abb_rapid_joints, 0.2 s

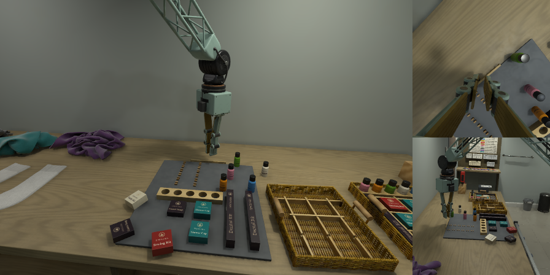R joints 35 49 81 0 49 14, 774 -521 69, 0 0 -100, -76 -65 -1, 14. Torso joints 59. Base. Camera 7 -571 442, 92 9 -39, 10 -99 2
MoveAbsJ [35.1,49.1,81.3,0.4,49.5,14.1], vmax, fine, tool0;
g_MoveTo 14.5;
Set_torso [59.4];
Set_base [0.0,0.0,0.0];

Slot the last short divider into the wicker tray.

MoveAbsJ [35.2,49.4,81.1,0.2,49.6,23.1], vmax, fine, tool0;
